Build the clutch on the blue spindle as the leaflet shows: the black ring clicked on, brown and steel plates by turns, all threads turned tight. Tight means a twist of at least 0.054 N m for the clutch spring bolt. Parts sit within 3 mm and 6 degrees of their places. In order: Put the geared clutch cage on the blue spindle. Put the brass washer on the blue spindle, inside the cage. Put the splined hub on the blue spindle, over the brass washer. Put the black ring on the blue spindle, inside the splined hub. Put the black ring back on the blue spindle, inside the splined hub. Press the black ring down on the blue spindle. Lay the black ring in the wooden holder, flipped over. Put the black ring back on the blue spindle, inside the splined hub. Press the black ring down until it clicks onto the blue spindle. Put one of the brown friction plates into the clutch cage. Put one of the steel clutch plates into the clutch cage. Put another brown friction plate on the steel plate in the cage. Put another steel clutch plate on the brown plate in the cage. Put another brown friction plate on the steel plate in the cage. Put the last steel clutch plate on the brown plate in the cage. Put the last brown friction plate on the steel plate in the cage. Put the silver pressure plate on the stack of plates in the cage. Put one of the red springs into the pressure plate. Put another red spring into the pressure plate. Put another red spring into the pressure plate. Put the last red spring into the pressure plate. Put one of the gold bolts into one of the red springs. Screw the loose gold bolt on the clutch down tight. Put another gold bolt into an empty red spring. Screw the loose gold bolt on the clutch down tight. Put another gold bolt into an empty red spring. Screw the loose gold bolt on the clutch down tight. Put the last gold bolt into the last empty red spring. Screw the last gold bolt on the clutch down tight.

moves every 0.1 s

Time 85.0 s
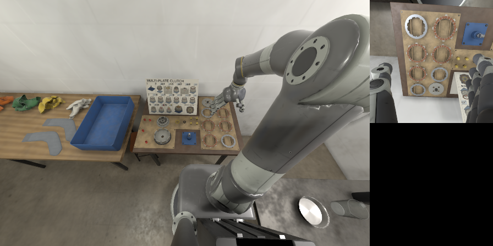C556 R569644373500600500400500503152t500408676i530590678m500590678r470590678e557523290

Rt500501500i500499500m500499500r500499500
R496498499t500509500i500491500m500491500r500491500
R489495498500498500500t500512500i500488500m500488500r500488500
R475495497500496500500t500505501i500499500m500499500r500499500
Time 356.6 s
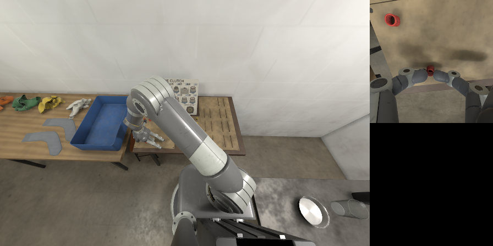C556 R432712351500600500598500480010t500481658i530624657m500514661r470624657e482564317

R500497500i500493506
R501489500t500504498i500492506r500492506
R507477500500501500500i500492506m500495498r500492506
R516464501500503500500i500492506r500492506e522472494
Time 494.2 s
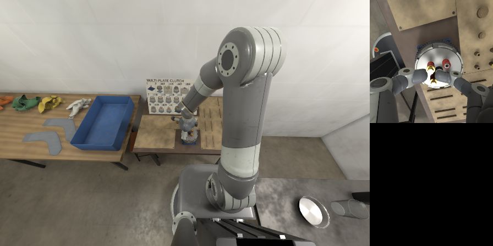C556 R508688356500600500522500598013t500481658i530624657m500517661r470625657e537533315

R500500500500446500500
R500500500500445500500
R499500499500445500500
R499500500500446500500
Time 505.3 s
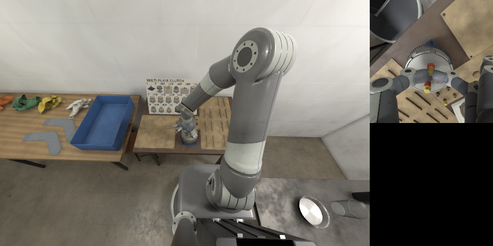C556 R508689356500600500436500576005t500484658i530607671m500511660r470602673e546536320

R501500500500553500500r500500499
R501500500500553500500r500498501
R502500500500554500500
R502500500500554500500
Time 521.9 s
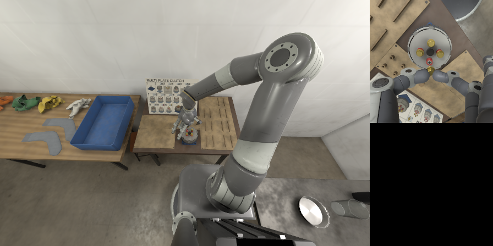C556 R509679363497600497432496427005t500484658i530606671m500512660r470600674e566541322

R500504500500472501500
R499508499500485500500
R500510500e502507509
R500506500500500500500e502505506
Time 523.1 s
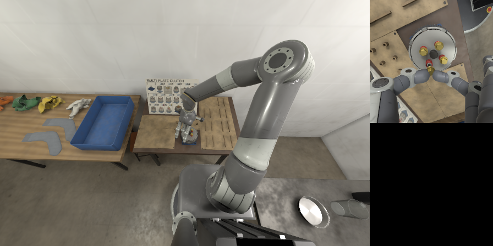C556 R509684364497600494454493411005t500484658i530606671m500512660r470600674e570547327

R501504500
R500503500
R500503500
R500503500
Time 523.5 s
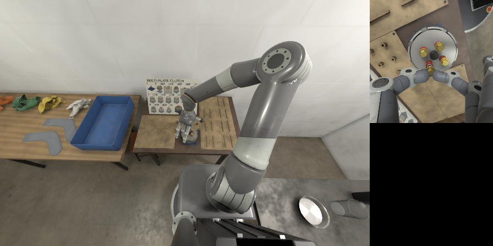C556 R509685364497600494454493411005t500484658i530606671m500512660r470600674e570548328

R500504500
R500504500
R500504500
R500504500
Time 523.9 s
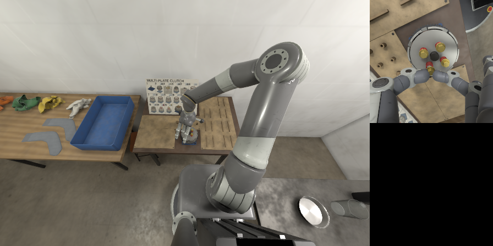C556 R509687364497600494454493411005t500484658i530606671m500512660r470600674e570549329

R500504500
R500504500
hold
hold
R500500500
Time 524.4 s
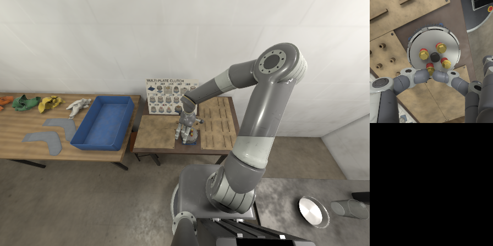C556 R509689364497600494454493411005t500484658i530606671m500512660r470600674e569549330

hold
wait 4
R500500499503510498500
R499500499506522496500
R499501499504534496500
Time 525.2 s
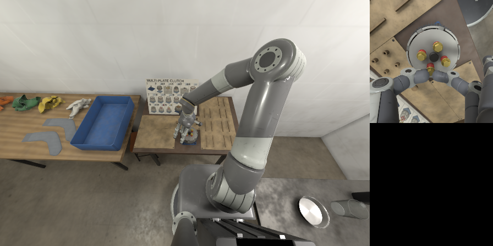C556 R509689364500600499435499424005t500484658i530606671m500512660r470600674e565546329

R499500500501543498500
R500500500500549500500
R500500500500551500500
R500500500500553500500
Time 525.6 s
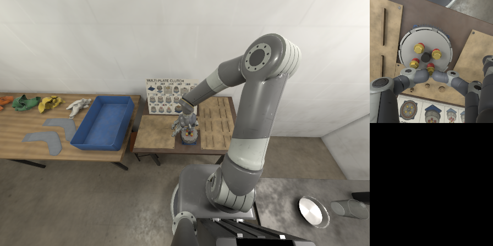C556 R509689364500600500401500489005t500484658i530606671m500512660r470600674e557542326

R500500501500554500500
R500500501500555500500e486495496
R501500501500555500500
R501500501500554500500
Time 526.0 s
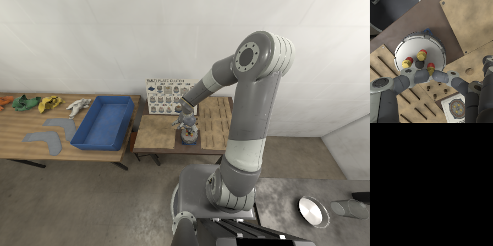C556 R509689364500600500426500568005t500484658i530606671m500512660r470600674e550540324

R501500500500554500500
R501500500500555500500
R502500500500555500500
R502500500500554500500
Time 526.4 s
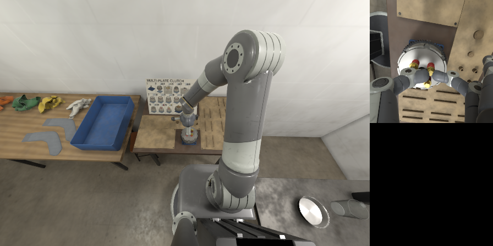C556 R509689365500600500502500600005t500484658i530606671m500512660r470600674e542537321

R502500500500554500500
R502500499500555500500
R501500499500555499500e485498494
R501500499500554499500
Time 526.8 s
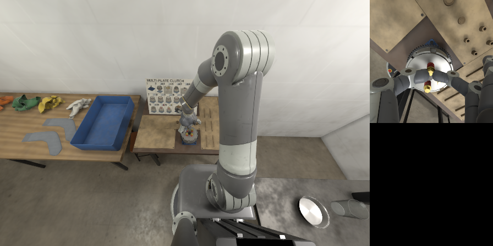C556 R509689364500600500577500564005t500484658i530606671m500512660r470600674e535536319

R501500499500554500500
R501500499500555500500
R501500499500555500500
R501500499500554500500
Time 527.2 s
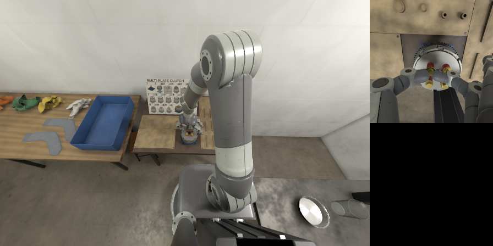C556 R510689364500600500599500485005t500484658i530606671m500512660r470600674e527535316

R501500499500554500500
R500500499500551499500
R500500499500547499500
R500500499500538500500
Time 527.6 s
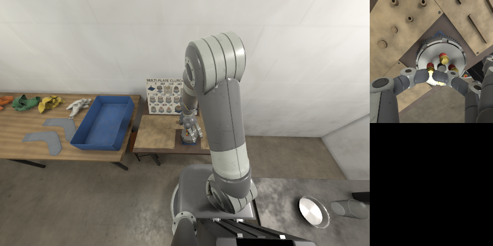C556 R509689364500600500561500421005t500484659i530606671m500512660r470600674e519536313

R500500499500528500500e493500498
R500500499500515500500
hold
R501500499500500500500
hold
Rt500503499m500496498
R501499500t500501499m500498499
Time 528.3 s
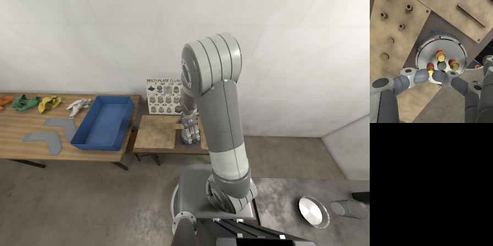C556 R509689364500600500545500410005t500484659i530606671m500511660r470600674e517536312

R501498500t500499500m500501500
R500498500500494500500t500498500m500502500
R500498500500485500500t500496500m500504500
R500498500500473500500i500502498m500505500r500503498
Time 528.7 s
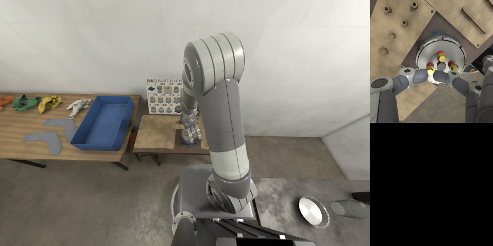C556 R509688364500600500559500419009t500481659i530606671m500514660r470600674e518535312

R501498500500462500500t500498499i500510493r500513492
R501499500500453500500t500500499i500513491r500516490
R501500501500447500500i500514490r500515490
R500500501500445500500i500509492r500512491
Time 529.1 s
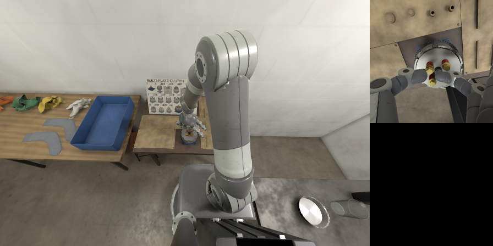C556 R510688364500600500598500481013t500480658i530620661m500517660r470617663e524535314

R500500501500445500500i500506495r500509493
R500500501500445500500i500504496r500506495e520501508
R500500501500445500500
R500500501499446500500i500504496r500501499
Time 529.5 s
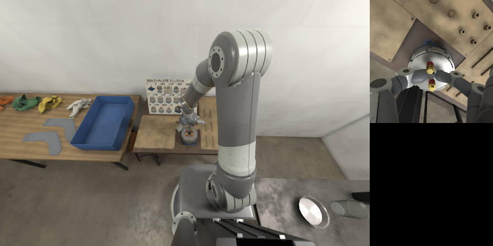C556 R510688364500600500579500562013t500481658i530621660m500517660r470624658e532535317

R499500500499446500500i500505496
R499500500500445501500
R499500500500445501500
R500500500500446500500i500501499
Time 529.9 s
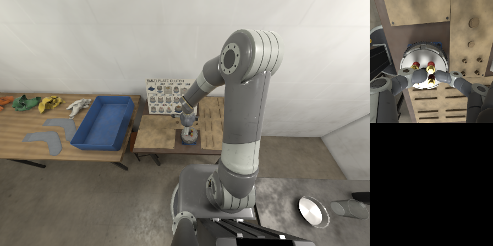C556 R509688365500600500505500600013t500481658i530625656m500517660r470624657e539536320

R499500500500446500500
R499500500500445500500
R500500500500445500500e520506507
R500500499500446500500
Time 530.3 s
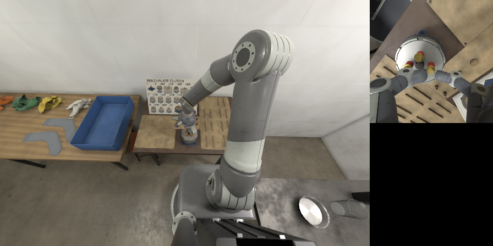C556 R509688364500600500428500570013t500481658i530625656m500517660r470624657e547538322

R499500499500446500500
R499500499500445500500
R500500499500445500500
R501500499500446500500
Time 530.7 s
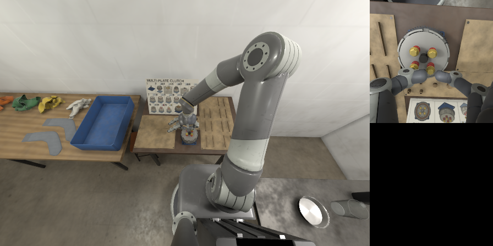C556 R509688364500600500400500492013t500481658i530625656m500517660r470624657e555541325

R500500500500447500500
R500501499500450500500
R500502499500453500500e516509507
R501502499500461500500
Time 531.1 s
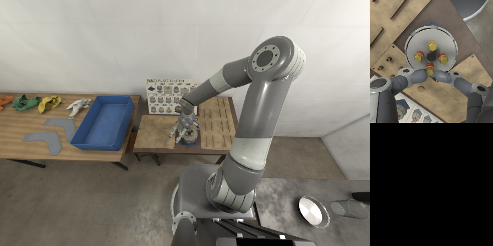C556 R509688364500600500433500426013t500481658i530625656m500517660r470624657e562544327

R501502500500471500500
R500502500500484500500
R499500500500494500500
hold
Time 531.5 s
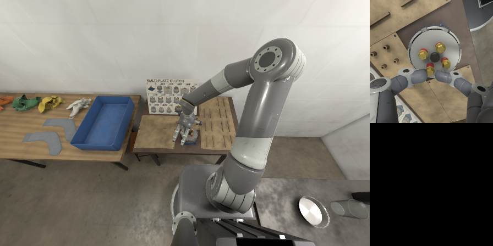C556 R509689364500600500450500413013t500481658i530625656m500517660r470624657e564546328

hold
Rt500503500m500497500
Rt500505500m500495500
Rm500495500
Rt500501500m500495500
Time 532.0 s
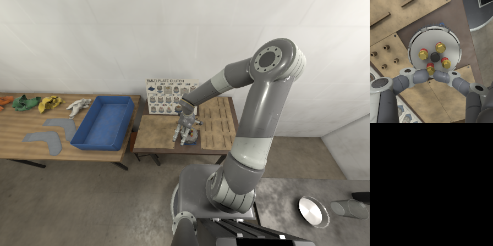C556 R509689364500600500450500414006t500483658i530625656m500513660r470624657e564546328

Rt500499500m500495500
Rt500500499m500499499
Rt500502499i500497503m500497498r500498502
Rt500504498i500493506m500496497r500493506
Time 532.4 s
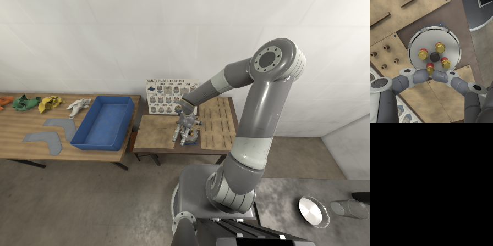C556 R509689364500600500450500414005t500483658i530625657m500511660r470624657e564546328

R500500500500501500500i500493506
R500500500500509500500t500504498i500492506r500492506
R500500500500519500500i500492506r500492506
R500500501500531500500i500492506r500492506
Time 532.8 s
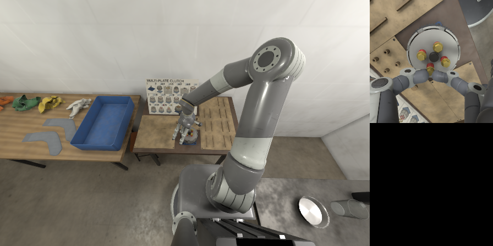C556 R509689364500600500438500422005t500483658i530615665m500511660r470615665e563545328

R500500501500541500500i500492505r500492505
R500500501500547500500i500493505m500495497r500493504
R500500501500550500500
R500500501500552500500i500495503r500494503e487495496
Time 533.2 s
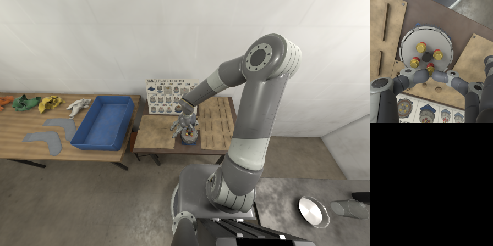C556 R509689364500600500402500480005t500484658i530607670m500511660r470606671e556542326

R500500501500553500500i500498501r500494503
R501500501500554500500
R501500501499555500500i500499500
R501500501500554500500
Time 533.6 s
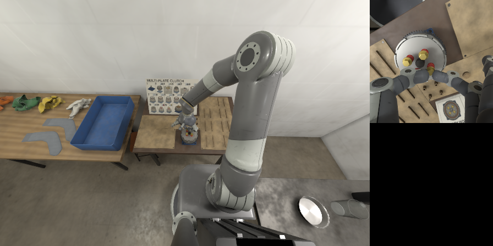C556 R509689365500600500420500560005t500484658i530604672m500512660r470601673e550539324

R501500501500554500500i500498501
R501500500500554500500i500497502
R502500500500554500500
R502500500500554500500
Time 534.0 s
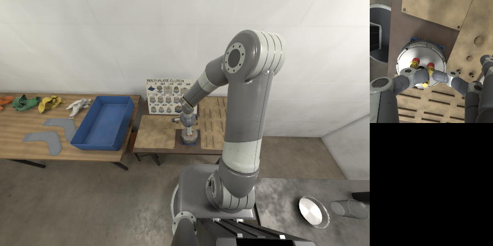C556 R509689365500600500491500600005t500484658i530601674m500512660r470600673e542537321

R502500500500554500500
R501500499500554500500e485498494
R501500499500554500500
R501500499500554500500
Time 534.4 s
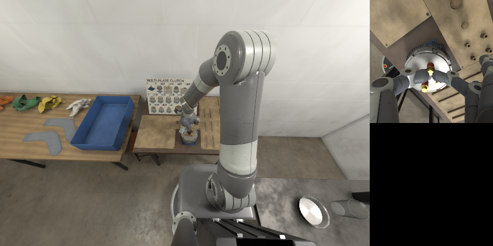C556 R509689365500600500568500573005t500484658i530600674m500511660r470600673e535536318

R501500499500554499500i500501499
R501500499500554499500
R501500499500554500500
R501500499500554500500i500499500e486500495
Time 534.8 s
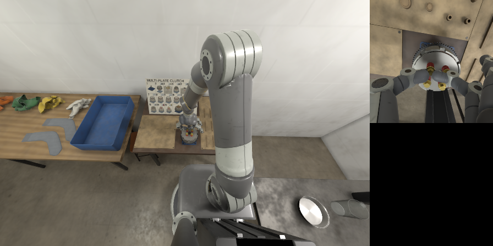C556 R510689364500600500600500498005t500484658i530601673m500511660r470600673e527535316

R500500499500553500500
R500500499500551500500
R500500499500548499500
R500500499500539499500
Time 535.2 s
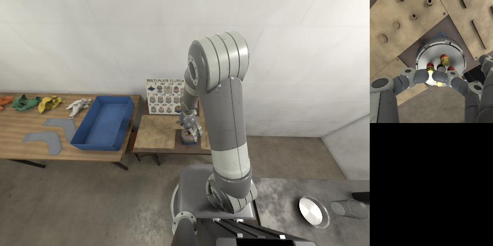C556 R509689364500600500568500427005t500483658i530600674m500511660r470600673e519536313

R500500500500529500500
R500500500500518500500
hold
hold
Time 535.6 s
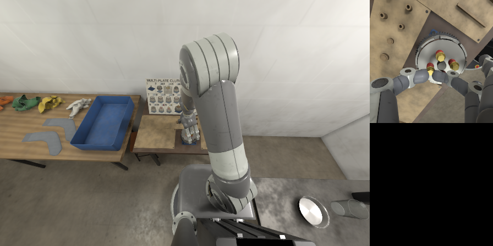C556 R509689364500600500544500410005t500483658i530600674m500511660r470600673e516536312

Rm500495498
R501499500500499500500t500501499m500498499
R501498500500493500500t500499500m500501500
R501498500500484500500t500498500m500502500
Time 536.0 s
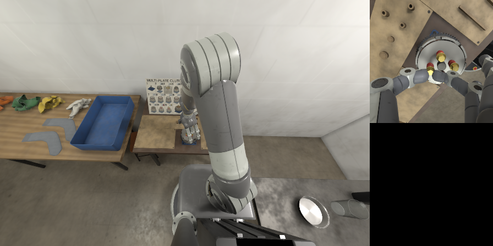C556 R509688364500600500551500414005t500483658i530600674m500512660r470600673e517536312

R501498500500472500500t500497500m500504500
R500498500500460500500i500506497m500505500r500506497e517498505
R500499501500452500500i500514492r500514492
R501500501500447500500i500516490r500516490
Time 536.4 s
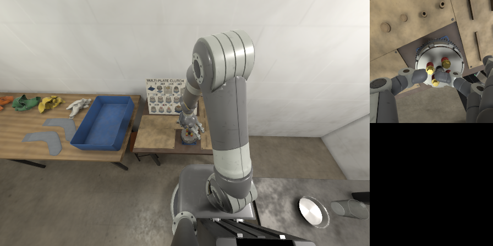C556 R509688364500600500593500462013t500481658i530609669m500516660r470609669e523535313

R500500500499445500500i500516489r500515489
R500500500499446500500i500512491r500511491
R500500501500446501500i500508493r500508494
R500500501500445501500r500505496
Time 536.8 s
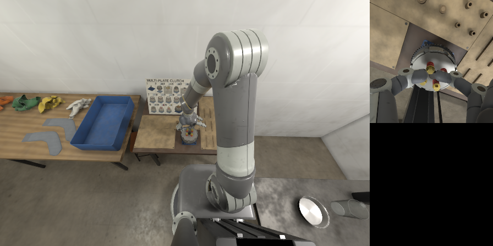C556 R510688364500600500589500545013t500480658i530623659m500517660r470624658e530535316

R500500500500445500500i500502498
R499500501500445500500
R499500501500445500500e520503508
R500500500500446500500
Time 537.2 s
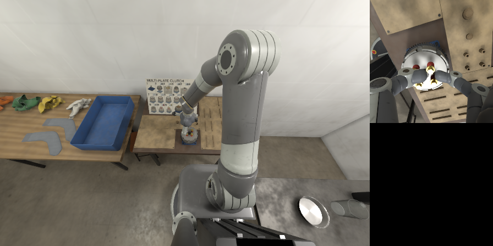C556 R509688365500600500525499597013t500480658i530624657m500517660r470625657e538536319

R500500500499446500500
R499500500499446500500
R499500500500445500500
R500500499500445500500
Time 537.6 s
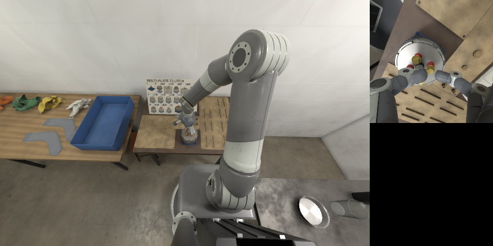C556 R509688364500600500443500582013t500480658i530624657m500517660r470625657e545538322

R499500499500445500500
R499500500500445500500
R500500499499446500500
R500500499499446500500e521508507
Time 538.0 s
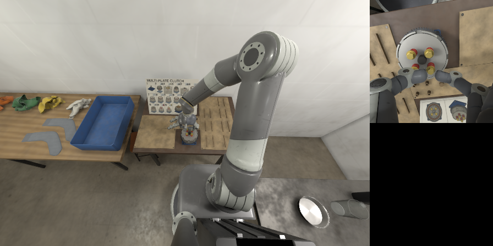C556 R509688364500600500401500512013t500480658i530624657m500517660r470625657e552540324

R500500499500446500500
R501500499500448501500
R500501499500450500500
R500502499500453500500
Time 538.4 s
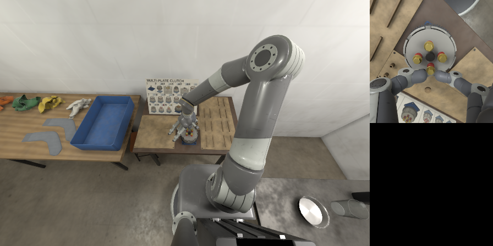C556 R509688364500600500422500437013t500480658i530624657m500517660r470625657e560543327

R500502500500462500500
R501502500500473500500
R500502499500485500500
R500501500500495500500
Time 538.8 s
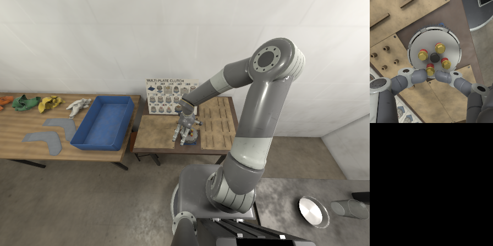C556 R509689364500600500449500414013t500480658i530624657m500517660r470625657e564546328

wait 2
Rt500504500m500497500
Rt500505500m500495500
Rt500505500m500495500
Rt500504500m500495500
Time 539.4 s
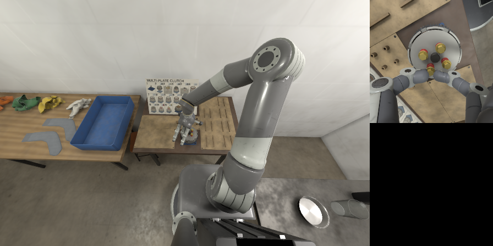C556 R509689364500600500449500414006t500484658i530624657m500513660r470625657e564546328

Rt500499500m500495500
Rt500500499m500499499
Rt500502498i500497503m500496497r500496503
Rt500504498i500493506m500496497r500493506
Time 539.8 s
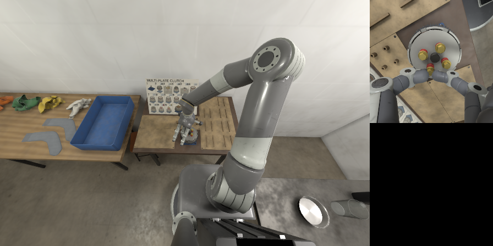C556 R509689364500600500449500414005t500483658i530624657m500511660r470624658e564546328

R500499500500501500500t500504498i500493506r500493506
R500499500500509500500i500492506r500492506
R500499500500520500500i500492506m500495497r500492506
R500499500500532500500i500492506r500492506e494496498
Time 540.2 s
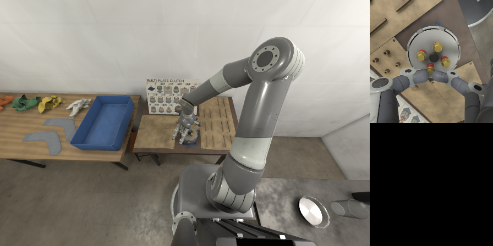C556 R509689364500600500436500423005t500484658i530615665m500511660r470614665e562545328

R500500500500542500500i500492505r500492505
R500500501500548500500i500494504r500492505
R500500501500550500500
R500500501500552500500i500495503r500494503
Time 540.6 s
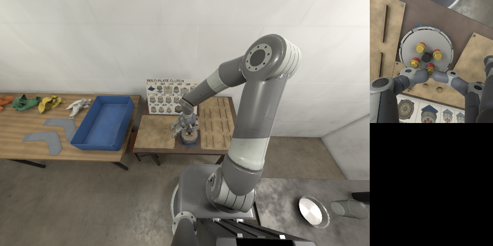C556 R509689364500600500402500483005t500484658i530607670m500512660r470605671e557542326

R500499501500554500500
R500500501500554500500
R501500501500554500500
R501500501500554500500e486495494
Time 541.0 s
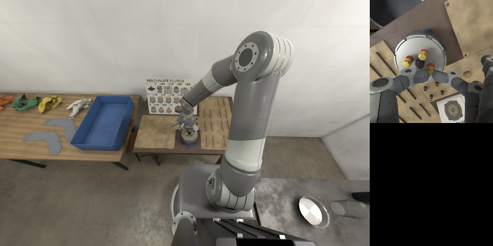C556 R509689364500600500421500561005t500484658i530603673m500512660r470601673e549539324

R501500501500554500500
R502500500500554500500
R502500500500554500500i500498501r500499501
R501500500500554500500
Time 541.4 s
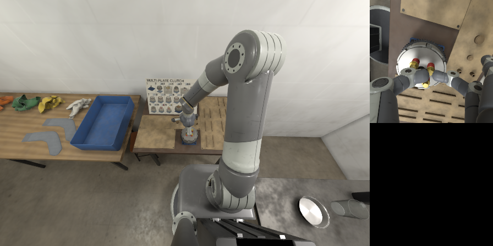C556 R509689365500600500493500600005t500484658i530603673m500512660r470601673e542537321

R501500500500554500500
R501500500500554500500
R501500499500554500500e486497495
R501500499500553499500
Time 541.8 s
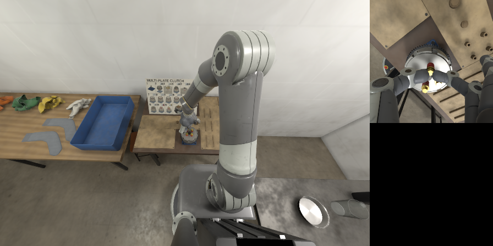C556 R509689365500600500570500571005t500484658i530601673m500512660r470600674e535536319

R501500499500554499500
R501500499500554500500
R501500499500554500500
R501500499500554500500
